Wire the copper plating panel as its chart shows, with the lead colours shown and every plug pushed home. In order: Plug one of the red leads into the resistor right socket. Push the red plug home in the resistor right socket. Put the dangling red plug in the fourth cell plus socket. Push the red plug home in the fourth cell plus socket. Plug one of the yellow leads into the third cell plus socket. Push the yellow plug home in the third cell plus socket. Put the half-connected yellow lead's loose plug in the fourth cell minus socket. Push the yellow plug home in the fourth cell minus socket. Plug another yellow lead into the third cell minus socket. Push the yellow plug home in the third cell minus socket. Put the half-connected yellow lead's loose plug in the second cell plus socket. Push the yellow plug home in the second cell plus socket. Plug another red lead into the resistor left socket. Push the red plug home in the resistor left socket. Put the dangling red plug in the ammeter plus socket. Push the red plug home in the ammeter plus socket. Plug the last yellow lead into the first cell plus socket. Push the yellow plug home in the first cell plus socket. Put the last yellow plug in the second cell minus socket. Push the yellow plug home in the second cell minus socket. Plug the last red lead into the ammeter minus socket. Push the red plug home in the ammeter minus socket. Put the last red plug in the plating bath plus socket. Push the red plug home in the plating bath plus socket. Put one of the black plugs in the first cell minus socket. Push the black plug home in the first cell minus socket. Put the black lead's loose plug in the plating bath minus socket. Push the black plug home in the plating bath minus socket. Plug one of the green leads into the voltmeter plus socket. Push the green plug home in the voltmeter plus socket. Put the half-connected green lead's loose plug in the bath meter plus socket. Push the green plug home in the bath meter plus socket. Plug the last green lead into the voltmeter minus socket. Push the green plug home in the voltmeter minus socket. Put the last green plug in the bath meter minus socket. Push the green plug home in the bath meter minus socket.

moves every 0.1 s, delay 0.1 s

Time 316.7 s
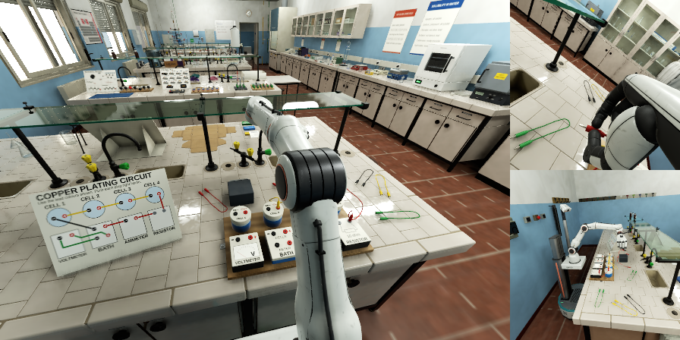C536 R542612440522597508587476542000t524552654i526578656m509564589r485561579l469559572e522554312

R498454496488475486500
R497455498489475484500
R495458500489475483500
R494459500489475482500
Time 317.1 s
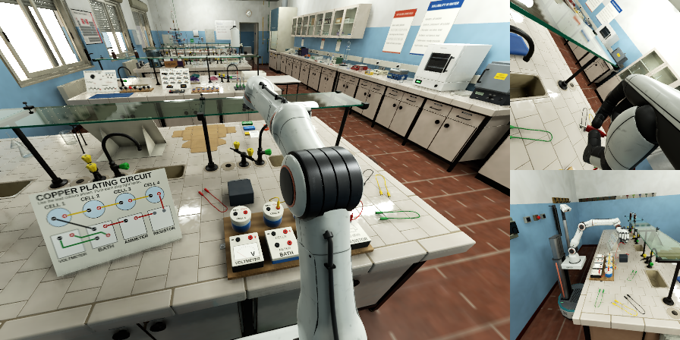C536 R541589439545589503552471580000t524552654i526578656m509564589r485561579l469559572e522550306

R494460501489476480500
R495459500489477479500
R495459500490478478500
R495459500491479477500
